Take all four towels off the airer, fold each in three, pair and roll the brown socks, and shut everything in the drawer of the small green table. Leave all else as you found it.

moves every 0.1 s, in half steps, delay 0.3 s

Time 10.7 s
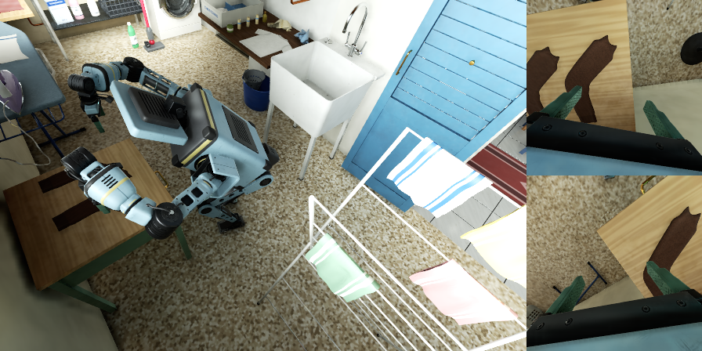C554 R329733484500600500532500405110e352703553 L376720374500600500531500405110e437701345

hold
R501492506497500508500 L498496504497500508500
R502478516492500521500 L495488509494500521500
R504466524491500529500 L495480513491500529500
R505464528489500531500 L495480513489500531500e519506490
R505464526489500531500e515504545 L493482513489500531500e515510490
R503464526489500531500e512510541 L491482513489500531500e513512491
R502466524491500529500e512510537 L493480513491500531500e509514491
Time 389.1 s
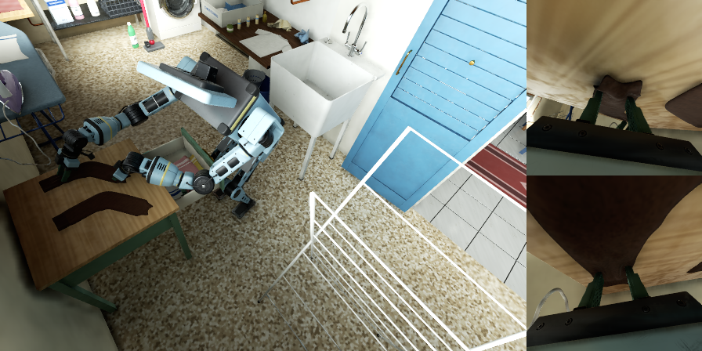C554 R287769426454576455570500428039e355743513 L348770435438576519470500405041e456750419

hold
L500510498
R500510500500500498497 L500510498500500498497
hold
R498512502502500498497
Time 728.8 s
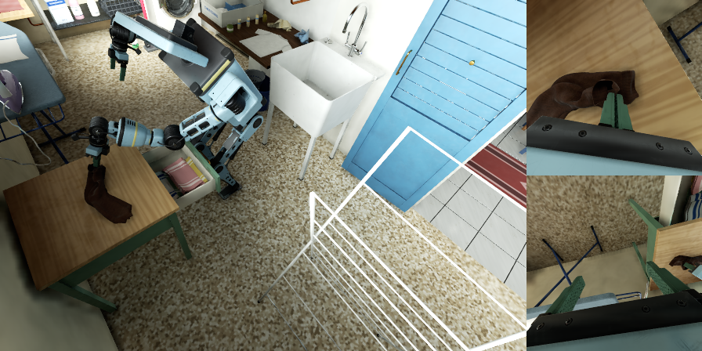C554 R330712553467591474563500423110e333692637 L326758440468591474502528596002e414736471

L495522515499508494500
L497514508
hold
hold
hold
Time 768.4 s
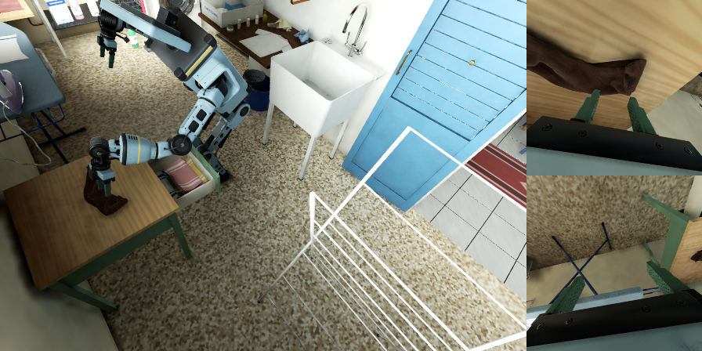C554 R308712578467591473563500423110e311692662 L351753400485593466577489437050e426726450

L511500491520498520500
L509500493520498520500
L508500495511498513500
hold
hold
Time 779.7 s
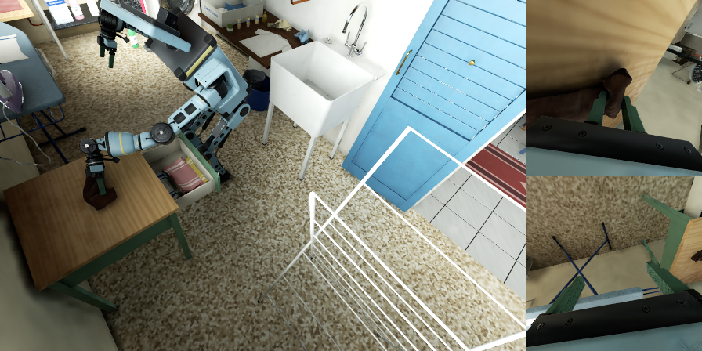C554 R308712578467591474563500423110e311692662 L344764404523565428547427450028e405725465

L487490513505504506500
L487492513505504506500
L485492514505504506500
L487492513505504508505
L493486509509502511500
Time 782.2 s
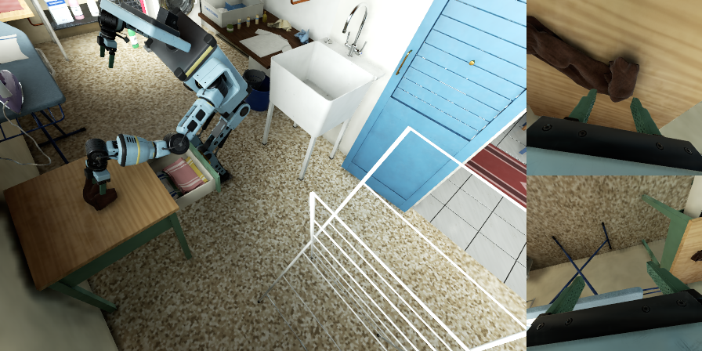C554 R308712578467591473563500423110e311692662 L344751404471594482568507427061e423725452

L502500498504500504500
hold
hold
L502508496505498506500
L505518491509494511496
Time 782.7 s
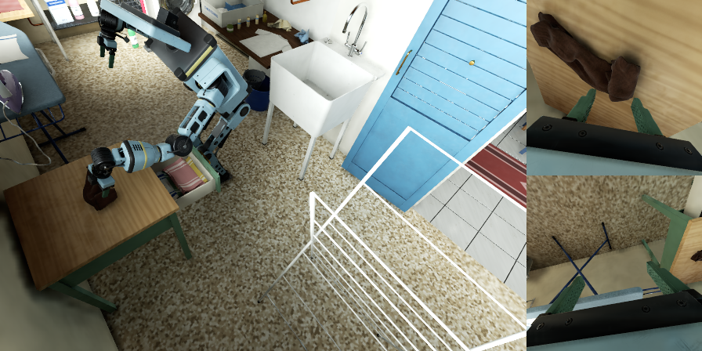C554 R308712578467591474563500423110e311692662 L346751402461592494568525431064e425726451

L509524489511492513500
L507522489511492513500
L507520491511492513500
L505520491511492513500
L503522494507494509500
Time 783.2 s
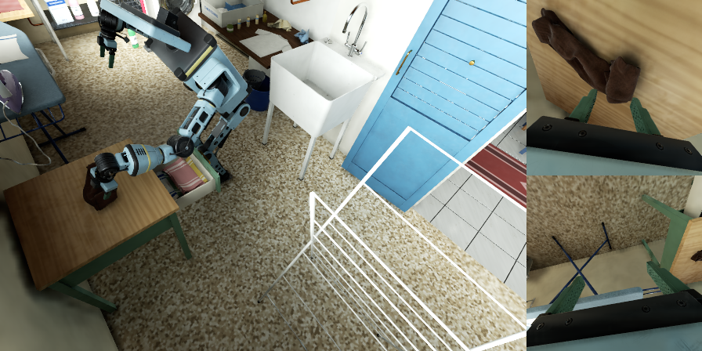C554 R308712578467591474563500423110e311692662 L347754401455589498568533435060e427728451

L502522500505498506500
L500522502
L498522502500498502500
L498524502502498502500
L500522502502498502500
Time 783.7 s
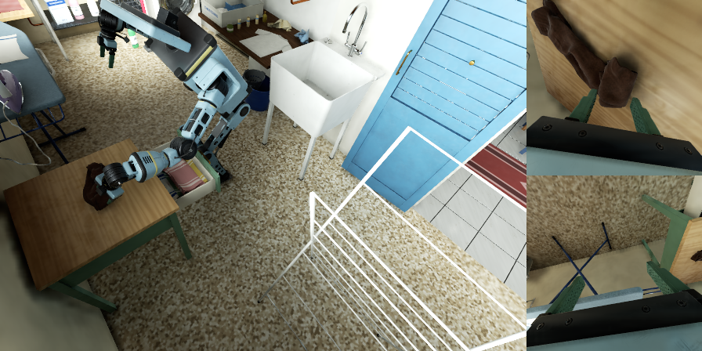C554 R308712578467591474563500423110e311692662 L348760399447585503568545442060e430732451

hold
L500504500
hold
hold
hold
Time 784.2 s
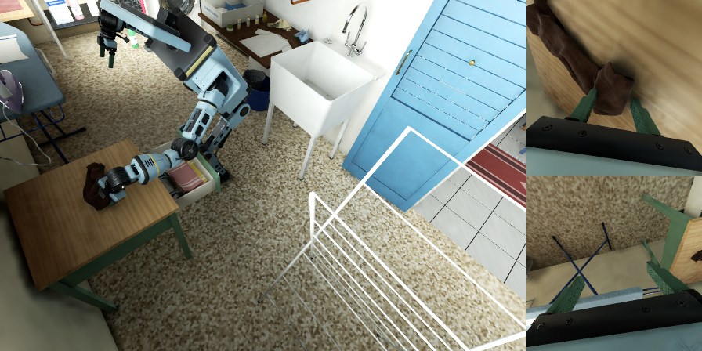C554 R308712578467591474563500423110e311692662 L348765399445584503568546443060e430734453

L498502500
L498504500
L500506500
L500506500500500502500
L500506500
L500500500500500500500
hold
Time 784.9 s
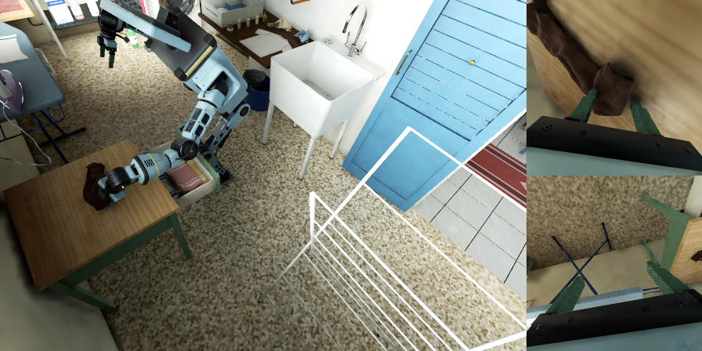C554 R308712578467591474563500423110e311692662 L347766399445584503568546443060e430734453

hold
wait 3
L498500502502500500495
hold
L496502504502500500495
L496502504500500500495
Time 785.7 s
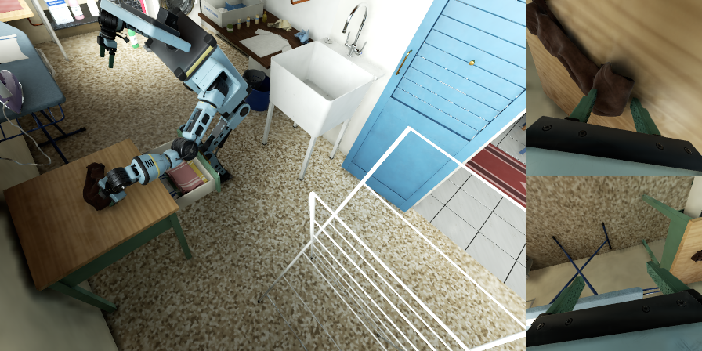C554 R308712578467591474563500423110e311692662 L348766399445583503568547443060e430734453

L496502502500500500495
L496504502500500500495
L496504502500500500495
L496504502500500500495
L496502502500500500495
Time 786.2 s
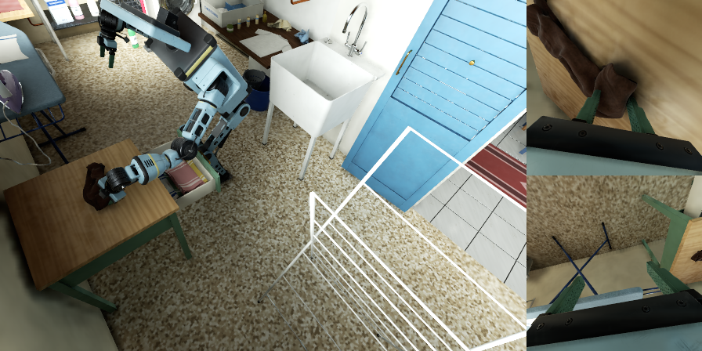C554 R308712578467591474563500423110e311692662 L347767400445583504568547444048e430734453

L496502504500500500495
L496502502500500500495
L498504502500500500495
L498504502500500500495
L496504502500500500495
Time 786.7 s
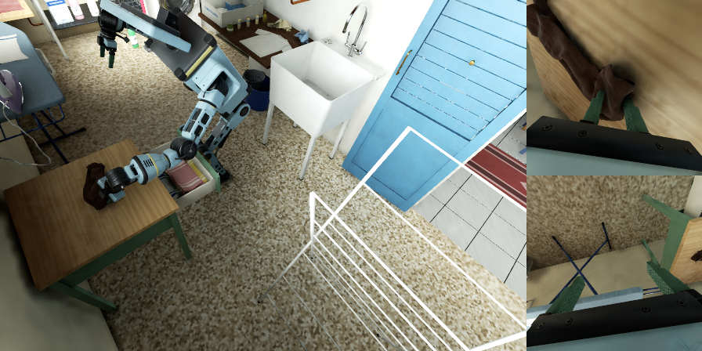C554 R308712578467591474563500423110e311692662 L346767401445583504568547444035e429734453

L496504502500500500495
L496504502500500500495
L498504504500500500495
L498504504500500500496
hold
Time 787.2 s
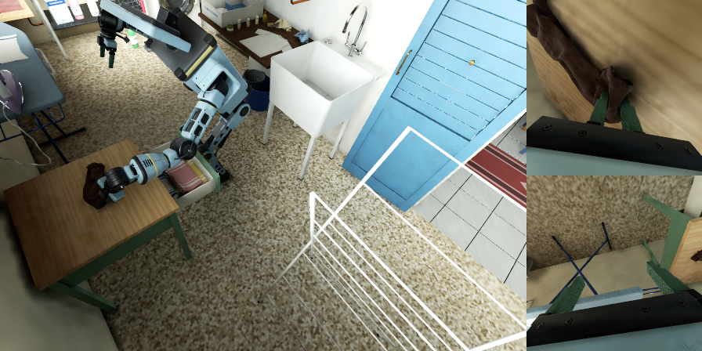C554 R308712578467591474563500423110e311692662 L345768401445583504568547444023e429735454

L498502500
L498502500500500500495
hold
L500502500500500500496
hold
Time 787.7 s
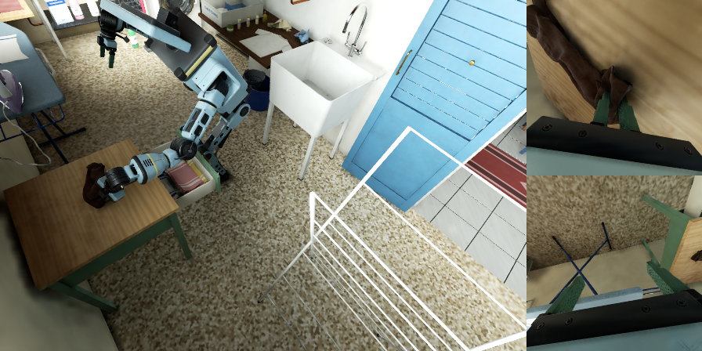C554 R308712578467591474563500423110e311692662 L345769402445583504568547444017e429735454

L500502500500500500497
hold
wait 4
L498496502493502491500
L494488503486506483500
L492484505484508482500
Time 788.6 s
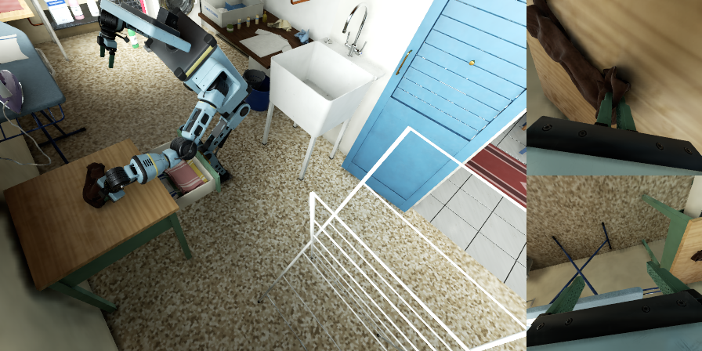C554 R308712578467591474563500423110e311692662 L344768402445583504568548444009e429735454

L492484505482506482500
L494482505482506480497
L492482505484506480500
L493484507484508482500
L493488507482508482500
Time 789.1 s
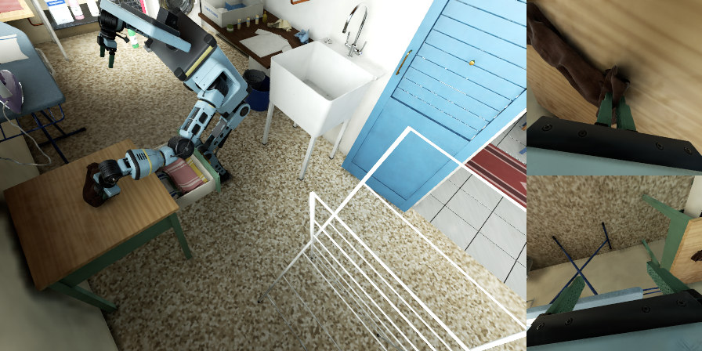C554 R308712578467591474563500423110e311692662 L343766403456590496570532436009e426732454

L493488507482508482500
L491488509482508482500
L491488509482508482500
L491488509482510482500
L491488507482510482500
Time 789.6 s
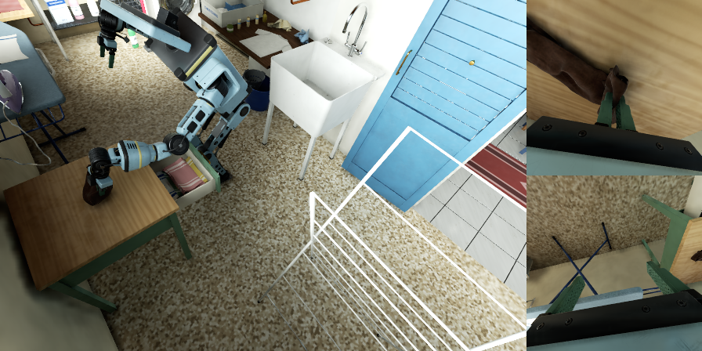C554 R308712578467591474563500423110e311692662 L341762405471594483569508428009e421728455

L493490509482508480500
L493492509480508482500
L489498511480508484500
L489502511480508484500
L491500511480508484500
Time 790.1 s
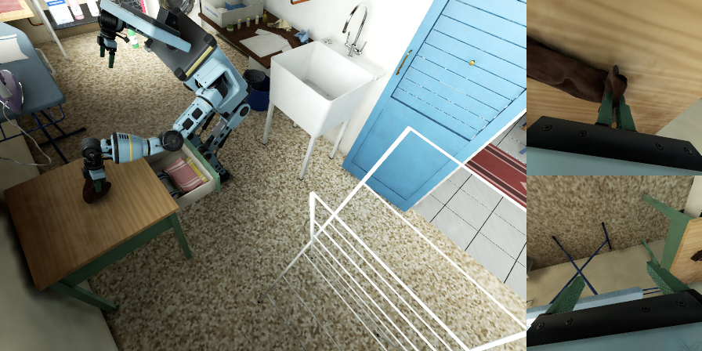C554 R308712578467591474563500423110e311692662 L339759407486594469563484424008e415725457

L491498511480508484500
L489498511480508484500
L489500511478508484500
L489500511480508484500
L491506511482506486500
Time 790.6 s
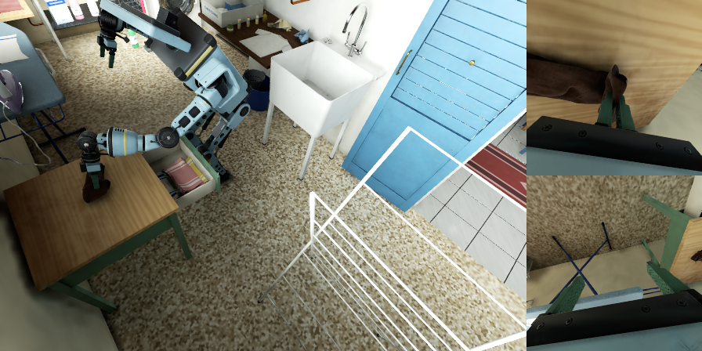C554 R308712578467591474563500423110e311692662 L337758410497588453553461425008e411724460

L495510509483506490500
L495514509483506492500
L495512509483506492500
L493512509483506490500
L493514509485506490500
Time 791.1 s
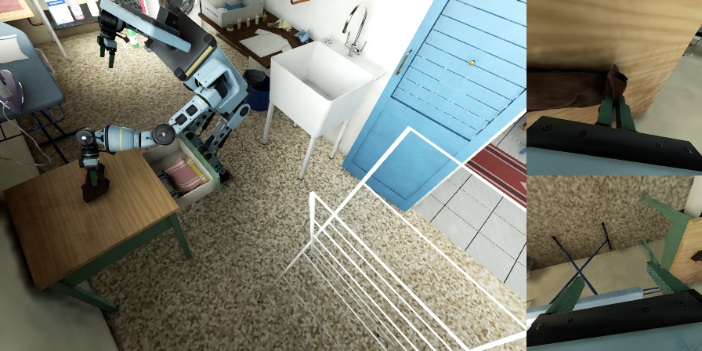C554 R308712578467591474563500423110e311692662 L334759413504578438542442430008e407725463

L493514509485506490500
L495512509485506492500
L497508506489504495500
hold
hold
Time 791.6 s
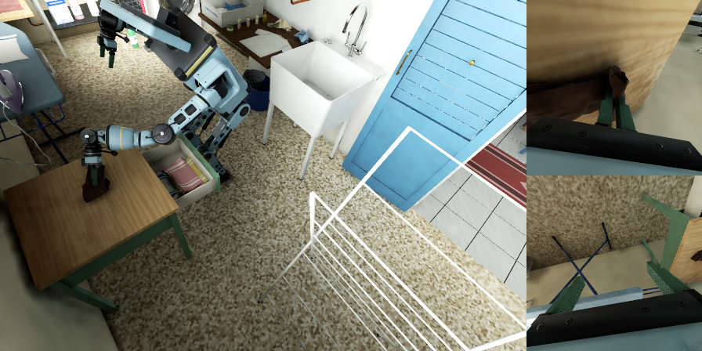C554 R308712578467591474563500423110e311692662 L332763415507567426533429438008e405727467

hold
L500498498500500500504
L502498498500502500508
hold
L502500498502502500507
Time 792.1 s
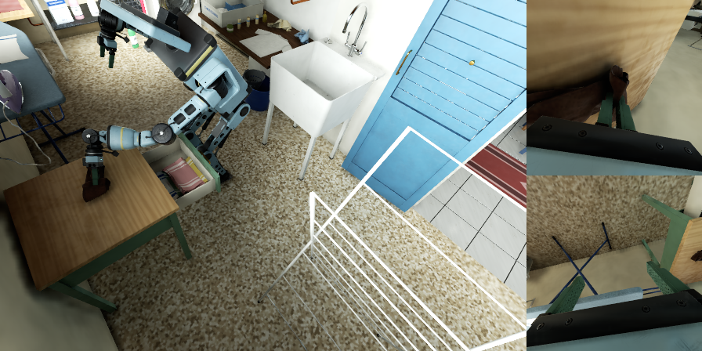C554 R308712578467591474563500423110e311692662 L332764416507564423530425441012e405728468

L500496498
L500494498500500500507
L502494498
L500494500500500502500
L497492506504500502500
